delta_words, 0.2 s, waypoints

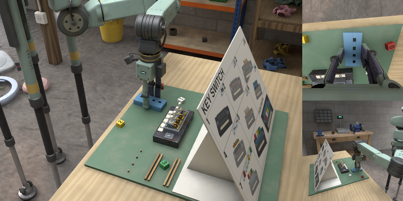R -7 607 842, 0 100 0, 46 0 89, 44. Base. Camera 642, 0 59 81, 100 1 0

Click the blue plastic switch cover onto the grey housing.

R right 2 up 24 near 2 ccw 1 close 14 B500500500
